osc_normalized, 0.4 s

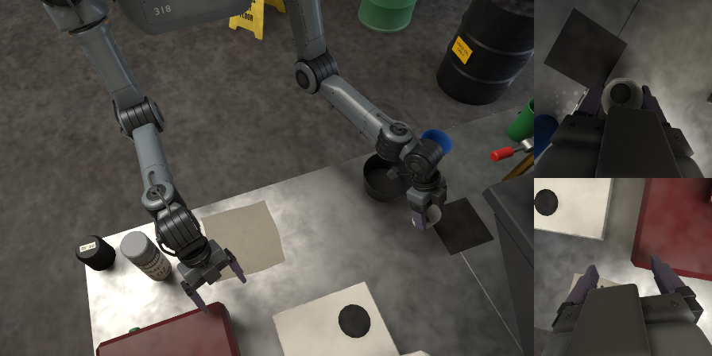R 627 -133 156, 47 17 -87, 34 -94 0, 94. L 603 441 79, 44 17 -88, 37 -93 1, 62. Base. Camera 848 -74 1016, -47 13 -87, 32 95 -3

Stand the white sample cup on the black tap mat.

[0.000, 0.000, 0.000, 0.000, 0.000, 0.000, -1.00, 0.146, 0.552, -0.040, 0.001, 0.005, 0.202, -0.11, 0.000, 0.000, 0.000]
